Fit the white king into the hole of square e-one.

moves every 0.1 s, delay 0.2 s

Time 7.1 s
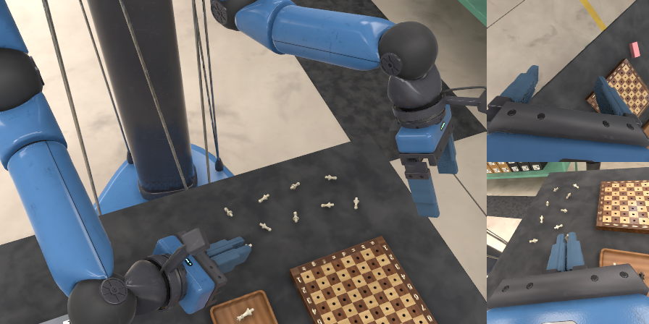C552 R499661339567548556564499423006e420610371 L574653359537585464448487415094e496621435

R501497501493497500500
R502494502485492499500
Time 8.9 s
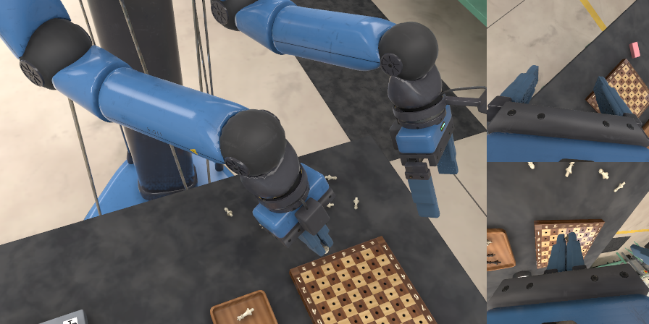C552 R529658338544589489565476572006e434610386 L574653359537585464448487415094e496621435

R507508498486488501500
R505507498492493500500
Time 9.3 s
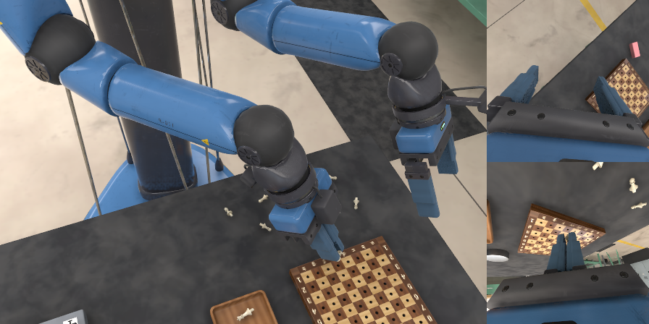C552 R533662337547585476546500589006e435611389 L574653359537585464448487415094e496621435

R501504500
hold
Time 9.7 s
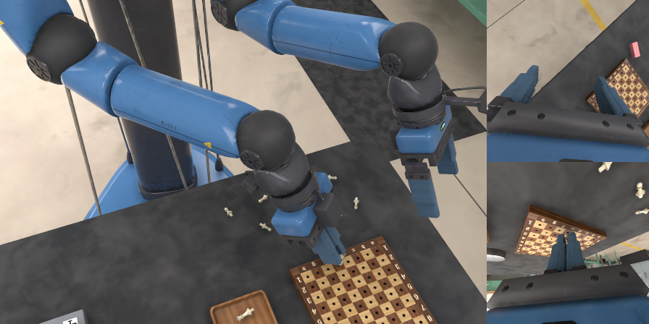C552 R534664337547584475545502589006e435611389 L574653359537585464448487415094e496621435

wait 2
R500501500500501498500
R501502500500502496500
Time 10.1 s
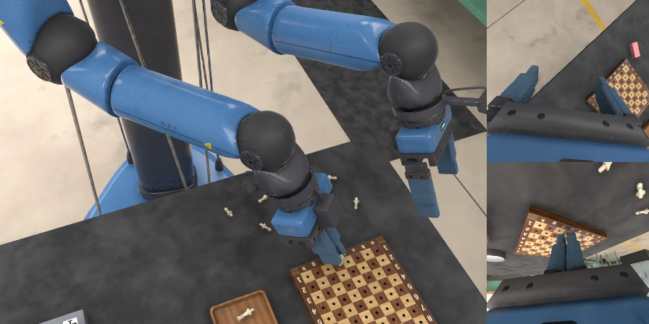C552 R534664337547584475545502589006e435611389 L574653359537585464448487415094e496621435

hold
R500500500500501499500
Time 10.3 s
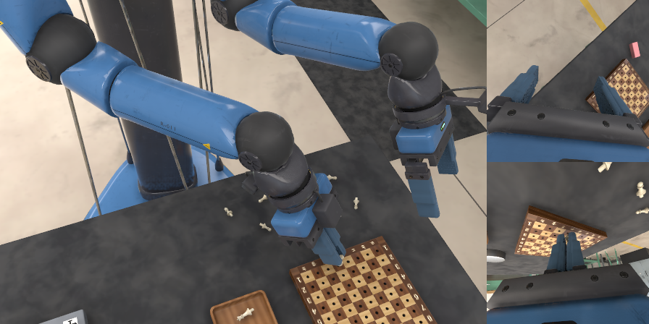C552 R534665337549583474546501589006e435611390 L574653359537585464448487415094e496621435

hold
hold
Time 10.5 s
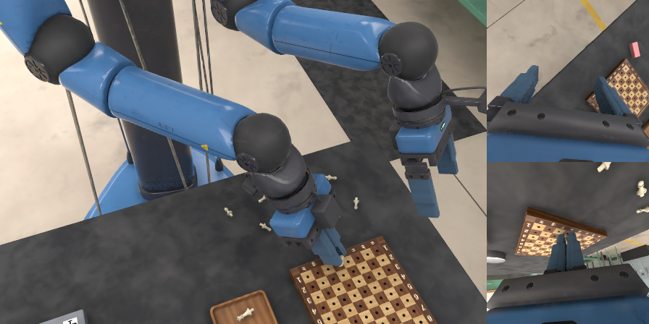C552 R534665337550583474546500589006e434611390 L574653359537585464448487415094e496621435

hold
R500501501
R500502501
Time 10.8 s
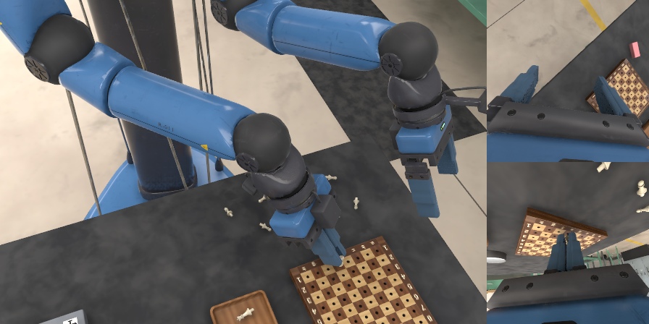C552 R534665337550583474547500588006e434611390 L574653359537585464448487415094e496621435

R499502500
hold
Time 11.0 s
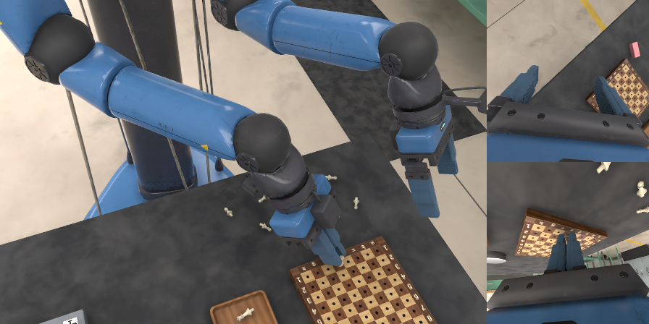C552 R534665337550583474547500588006e434611390 L574653359537585464448487415094e496621435

R500501500
hold
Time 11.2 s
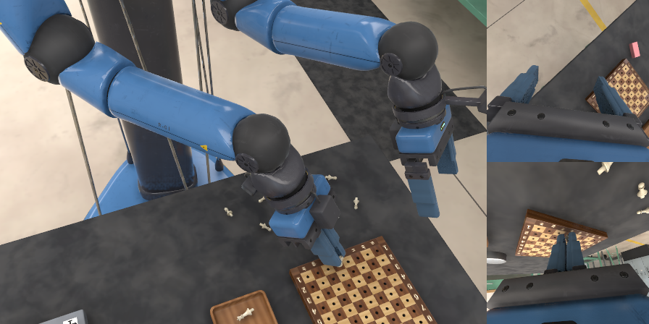C552 R534665337550582474547500588006e434611390 L574653359537585464448487415094e496621435

hold
hold
hold
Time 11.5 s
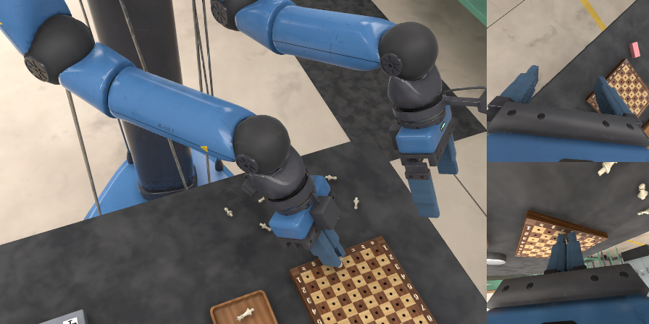C552 R534666337550583474547500588006e434611390 L574653359537585464448487415094e496621435

R500501500
R500503500
R500503500
hold
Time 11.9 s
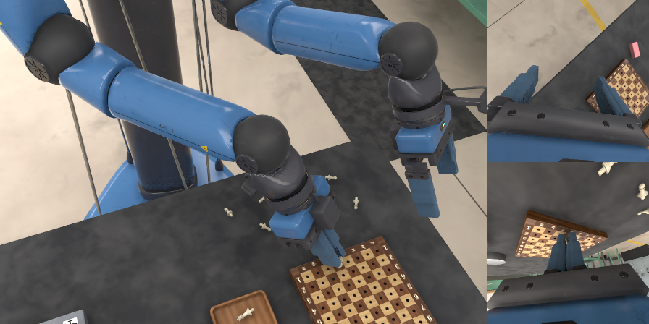C552 R534666337550583474547500588006e434611390 L574653359537585464448487415094e496621435

R500501500
hold
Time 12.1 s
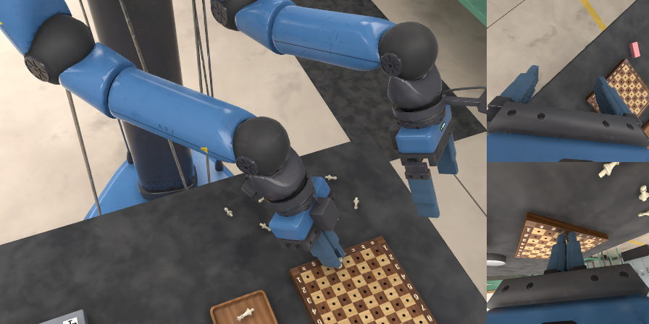C552 R534667337550582474547500588006e434611390 L574653359537585464448487415094e496621435

hold
hold
R500500500500500500520
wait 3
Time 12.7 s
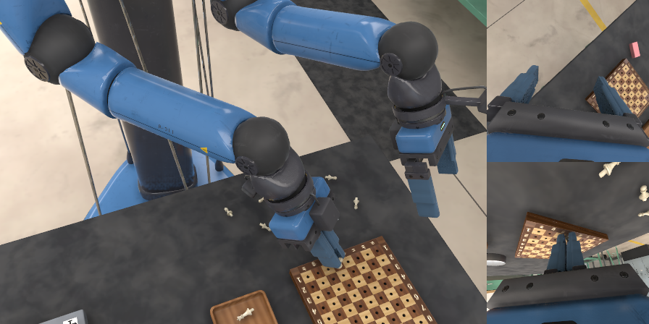C552 R534667337550582474547500588006e434611390 L574653359537585464448487415094e496621435

hold
hold
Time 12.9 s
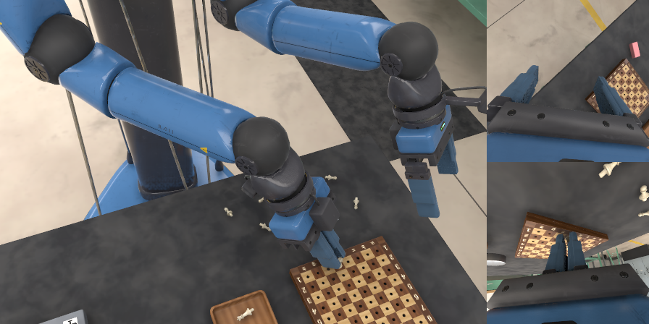C552 R534667337550582474547500588016e434611390 L574653359537585464448487415094e496621435

R500498500
R499494501
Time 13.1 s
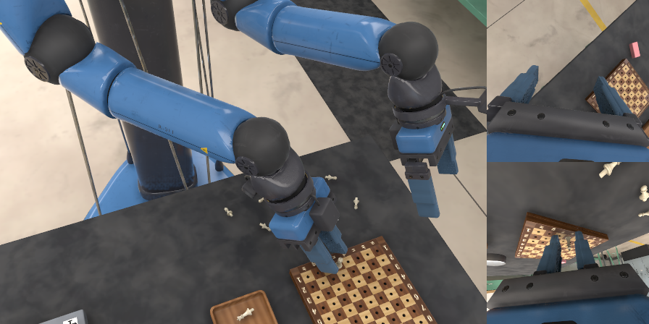C552 R534667337550582474547500588026e434611390 L574653359537585464448487415094e496621435

R497488502
R493477504
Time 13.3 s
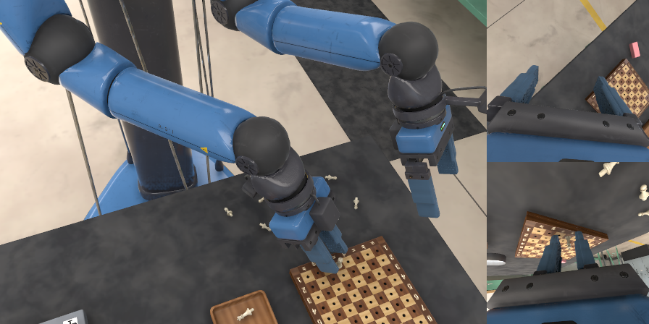C552 R534666337550582474547500588026e434611390 L574653359537585464448487415094e496621435

R489468506
R487465507
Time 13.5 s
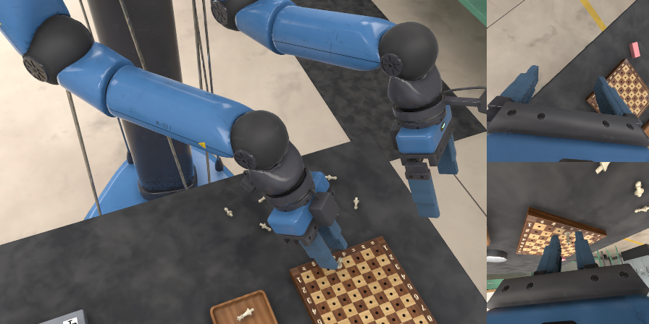C552 R533663338550582474547500588026e433612390 L574653359537585464448487415094e496621435

R486467508
R488474507
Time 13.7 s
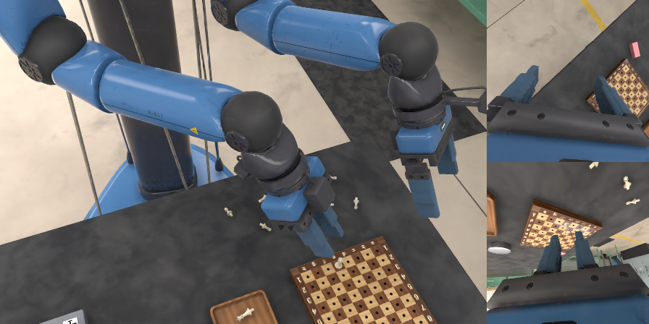C552 R530655339550582474547500588026e431613392 L574653359537585464448487415094e496621435

R490482505
R495490502
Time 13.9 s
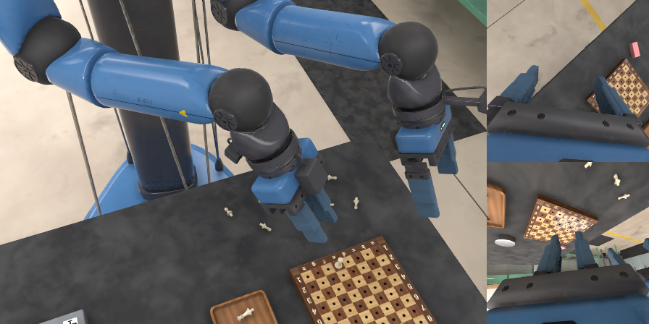C552 R527648341550582474547500588026e429614393 L574653359537585464448487415094e496621435

hold
hold
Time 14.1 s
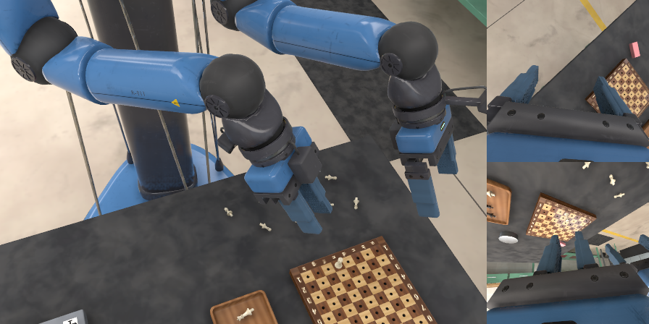C552 R525645342550582473547500588026e427615394 L574653359537585464448487415094e496621435

hold
hold
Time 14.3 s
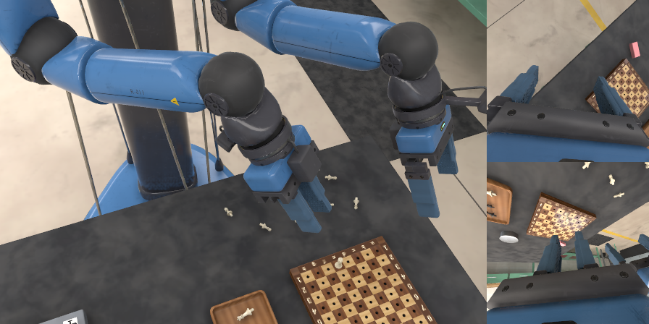C552 R525645342550582474547500588026e427615394 L574653359537585464448487415094e496621435

hold
hold
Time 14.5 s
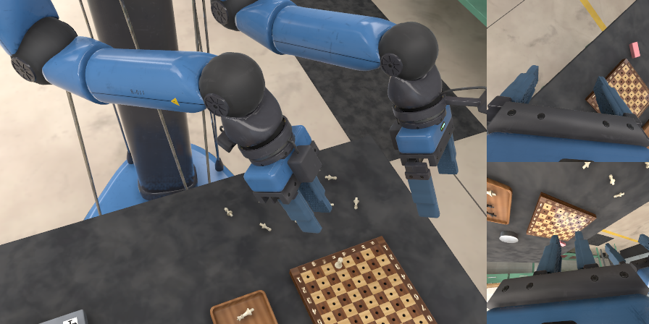C552 R525645342550582474547500588026e427615394 L574653359537585464448487415094e496621435

hold
hold
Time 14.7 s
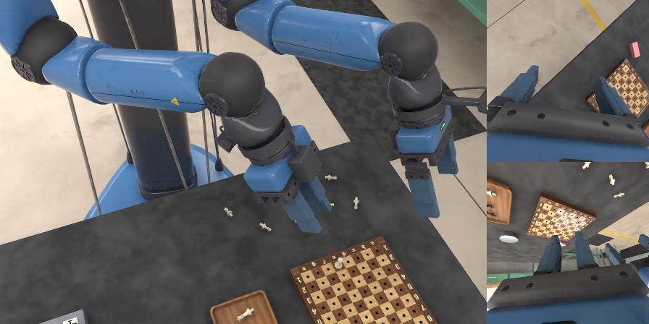C552 R525645342550582474547500588026e427615394 L574653359537585464448487415094e496621435

hold
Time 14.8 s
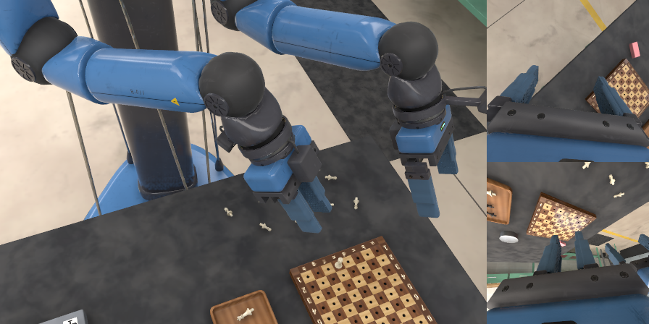C552 R525645342550582474547500588026e427615394 L574653359537585464448487415094e496621435

hold
hold
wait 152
done
